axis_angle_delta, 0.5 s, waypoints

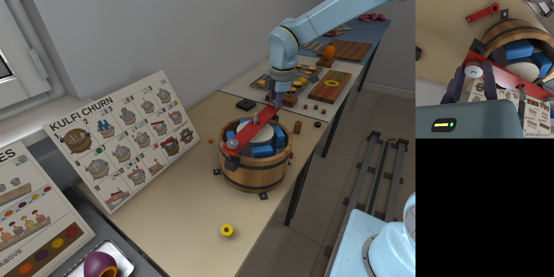R 474 -216 199, 0 0 -100, -71 70 0, 36. Base. Camera 243 393 564, 52 -59 -62, -78 -62 -6

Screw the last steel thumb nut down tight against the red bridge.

position: -0.5 -1.6 0.0; rotation: 0.00 0.00 1.00 54.1
base: 0.0 -0.1 0.0
